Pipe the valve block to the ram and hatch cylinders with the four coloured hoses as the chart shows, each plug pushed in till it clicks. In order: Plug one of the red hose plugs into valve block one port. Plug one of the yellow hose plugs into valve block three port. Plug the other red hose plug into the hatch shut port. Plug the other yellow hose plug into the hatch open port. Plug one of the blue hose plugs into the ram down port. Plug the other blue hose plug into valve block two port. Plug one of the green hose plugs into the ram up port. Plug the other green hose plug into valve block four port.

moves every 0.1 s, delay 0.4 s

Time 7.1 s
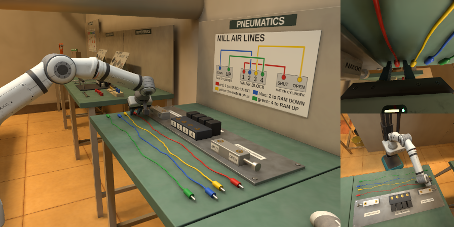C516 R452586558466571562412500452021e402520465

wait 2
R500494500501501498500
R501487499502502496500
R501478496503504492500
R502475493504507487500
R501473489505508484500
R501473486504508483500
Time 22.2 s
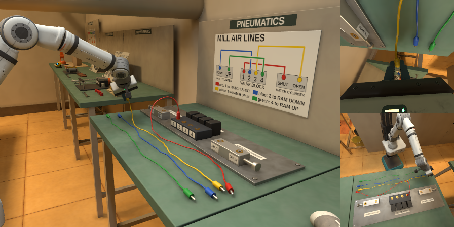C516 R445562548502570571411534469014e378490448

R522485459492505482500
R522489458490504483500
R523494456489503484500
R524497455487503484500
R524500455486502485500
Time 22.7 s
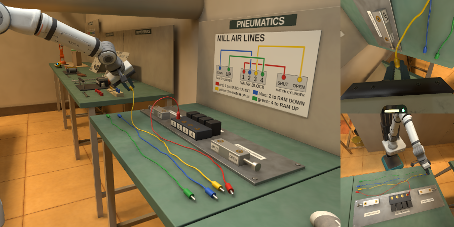C516 R454549531532570564424559473014e367481437

R523500455485501486500
R523500454484500488500
R523500454484500489500
R524500454483499490500
R524501455482498490500
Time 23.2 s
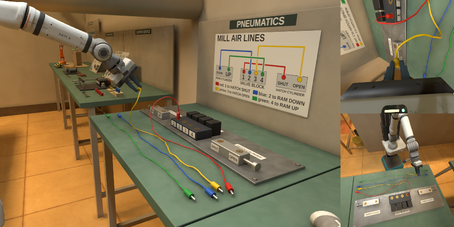C516 R466547509553571547441570461014e363478430

R526501457481497491500
R528501460481496493500
R533502465481495494500
R537503472482494495500
R540505484482493496500
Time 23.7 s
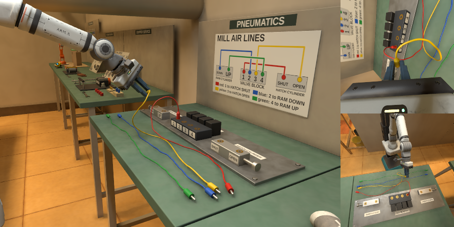C516 R478547486565571528455565439014e363477426

R542506495482493496500
R541507506482492496500
R538507513482491497500
R534511516483490498500
R531516516484489498500
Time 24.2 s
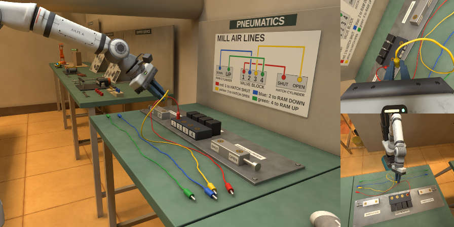C516 R497549475568572513468545416014e376482429

R526523513484488499500
R520527510484488499500
R512529506486489499500
R505526503489490499500
R501520501492493500500
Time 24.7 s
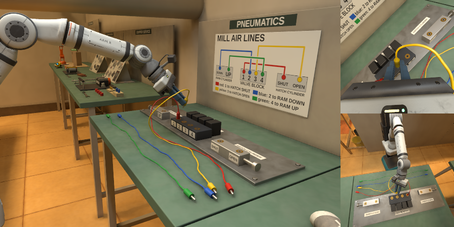C516 R514556482569572504486518403014e392494439

R500514500495496500500
R499507500498498500500
R499502499
hold
hold
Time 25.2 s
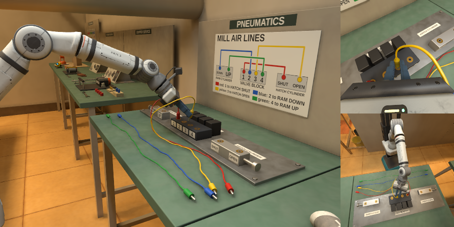C516 R517568484569572501501500400014e397500442

hold
R500500500500500496500
R501500500500500491500
R500501500500500489500
R500501500500500489500
R500502501500500489500
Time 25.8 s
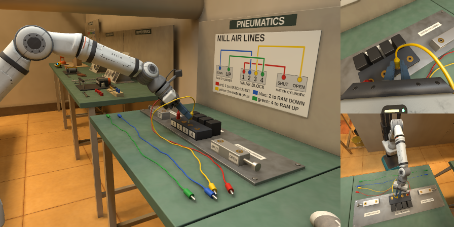C516 R517569483570572501502500400014e397499442

R500502501500500489500
R499502500500500489500
R499501500500500490500
R499502500500500493500
R500503500
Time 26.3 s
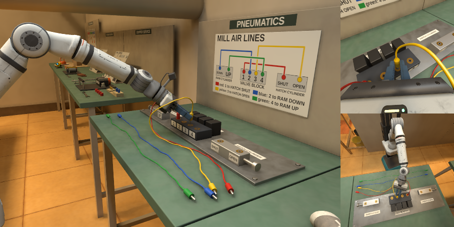C516 R518569483582557501502499400014e395498443

R500504500
R500504500
R500506500
R500507500
R499506500
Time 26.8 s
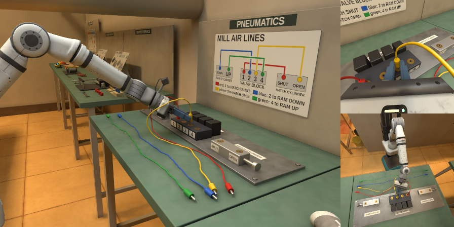C516 R517571484588547501502499400014e395498443

hold
hold
R499510500500500502500
R499516500500500503500
R499518500500500504500
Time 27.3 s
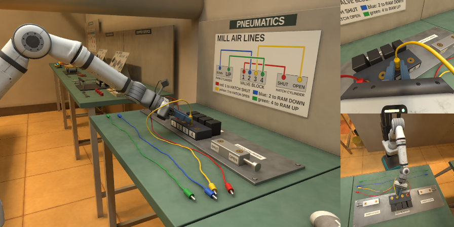C516 R517572483589546501502499400014e395498444

R499518500
R499518500500500505500
hold
R499509500500500503500
R499505500499499502500
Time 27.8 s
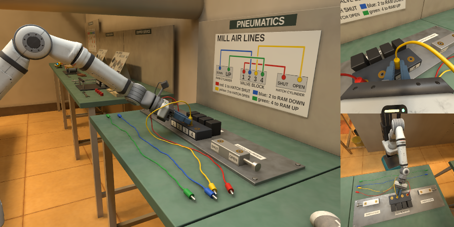C516 R517574483589546501502500400014e396499444

R499502500
R499501500500500501500
hold
hold
hold
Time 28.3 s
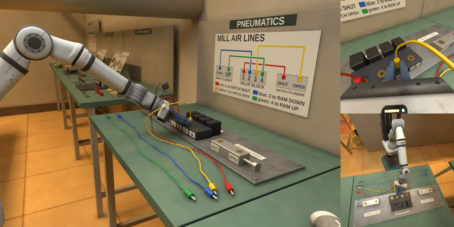C516 R517575483588547501502499400014e396499444

R499501500500500501515
hold
hold
R500500500
hold
hold
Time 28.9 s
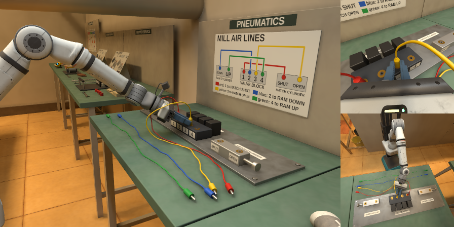C516 R517575484588548501502499400016e396499444

hold
hold
R495494499499500500500
R489488499496499500500
R483481499491499502500
R480480499486498504500
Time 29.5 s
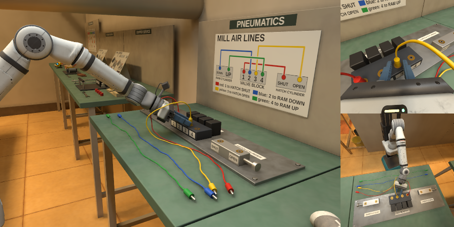C516 R517575484588548501502500400029e396499444

R480479498483497506500
R480479495481497506500
R481479493481497506500
R482479491481496507500
R485479486482496507500
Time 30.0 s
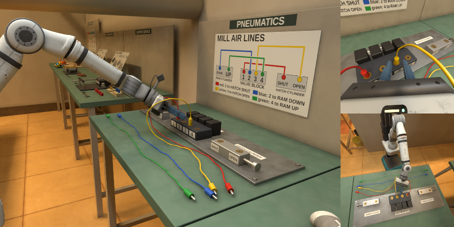C516 R509567483585552495505482402029e389493443

R488480482482496508500
R492483478482496508500
R497486474482495509500
R503491470483495509500
R506495469483495509500
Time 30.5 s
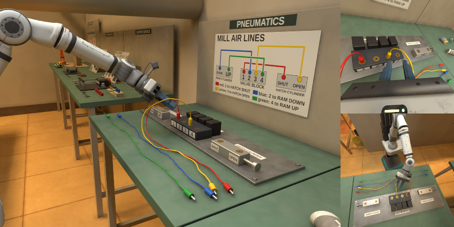C516 R501556477580558483515453413029e382488440

R509498470483494509500
R511500470483494510500
R512502470484494510500
R513503470484494510500
R513503471484493511500
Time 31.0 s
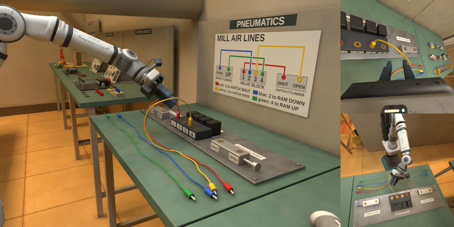C516 R502552463572563472532433433028e382487436

R514504471485493511500
R514503471485493511500
R513503470485493512500
R514503471486493512500
R514504470486493512500
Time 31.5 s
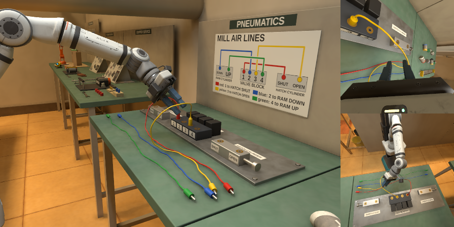C516 R509553448564567462552426458028e389491434

R513504470487493512500
R513504470487492513500
R514505471487492513500
R514507471488492514500
R513508472488492514500
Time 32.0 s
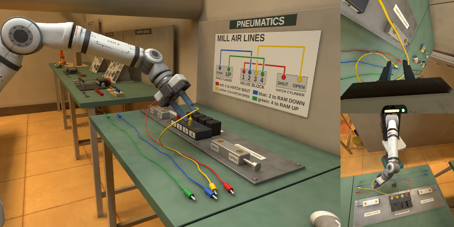C516 R516555433555569452571432483028e398496432

R513509471488492514500
R513512472489492514500
R513514472490492515500
R511516474490492515500
R510518476490492515500
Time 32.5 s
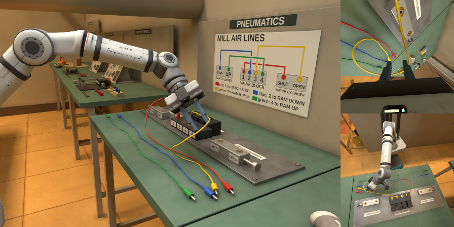C516 R523559419545570445587451508029e407504429

R510521478491491515500
R509523480491492515500
R507523483492493514500
R505522487494493513500
R503516490496495509500
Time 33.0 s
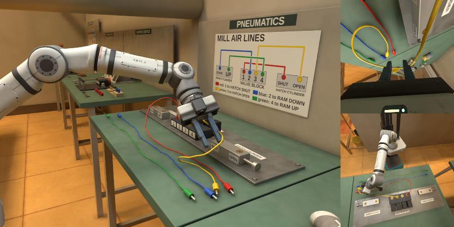C516 R529567406534571439594478527029e417516426

R502511493497497505500
hold
R500502499500500501500
hold
hold
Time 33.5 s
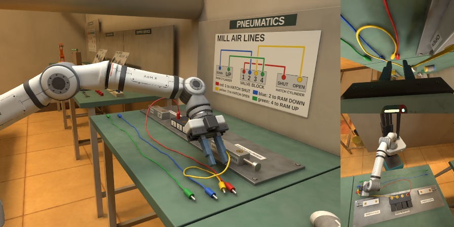C516 R531577400527571435593499538029e424525424

hold
R498493501
R496486502
R492473505
R490464506
R489460507
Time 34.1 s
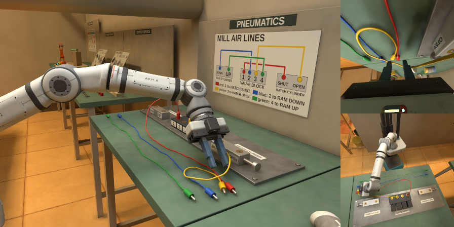C516 R531577399527571435593500538029e424526424

R489464506
R492474505
R495483503
R498493501
hold
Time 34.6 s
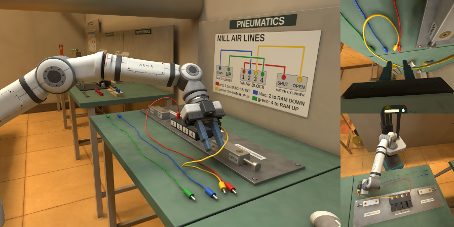C516 R527562402527571435592500538029e419518425

hold
hold
hold
hold
R497497505
